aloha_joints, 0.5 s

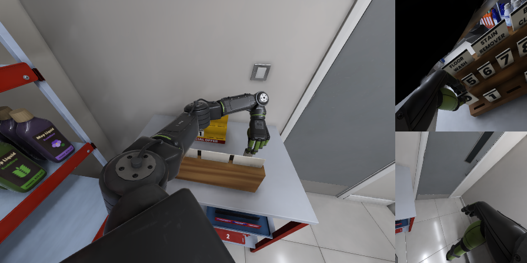R joints 146 51 -94 100 -77 98 -130, 406 -230 500, 0 0 -100, 100 0 0, 96, tips 15 -12 123, 21 106 124, 4 106 125, -13 107 122, -28 104 102. L joints 75 40 -72 55 121 -111 -109, 476 267 129, -13 -15 -98, 64 74 -20, 0, tips 15 -40 124, 25 -54 126, 6 -55 125, -9 -40 60, -21 -39 54. Torso joints 452. Base. Head 57 41. Camera 70 70 579, 41 63 -66, 84 -55 0
[1.315, 0.704, -1.248, 0.960, 2.111, -1.939, -1.902, 0.00, 0.015, -0.040, 0.124, 0.025, -0.054, 0.126, 0.006, -0.055, 0.125, -0.009, -0.040, 0.060, -0.021, -0.039, 0.054, 2.541, 0.885, -1.644, 1.741, -1.337, 1.711, -2.276, 1.00, 0.015, -0.012, 0.123, 0.021, 0.106, 0.124, 0.004, 0.106, 0.125, -0.013, 0.107, 0.122, -0.028, 0.104, 0.102, 0.452, 0.000, 0.000, 0.000, 0.991, 0.719]

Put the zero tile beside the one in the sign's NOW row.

[1.229, 1.048, -1.180, 1.420, 2.183, -1.385, -1.308, 0.00, 0.016, -0.050, 0.121, 0.023, -0.049, 0.124, 0.006, -0.051, 0.124, -0.010, -0.041, 0.057, -0.021, -0.040, 0.052, 2.541, 0.885, -1.644, 1.741, -1.338, 1.711, -2.276, 1.00, 0.015, -0.012, 0.123, 0.021, 0.106, 0.124, 0.004, 0.106, 0.125, -0.013, 0.107, 0.122, -0.028, 0.104, 0.102, 0.452, 0.000, 0.000, 0.000, 0.989, 0.719]
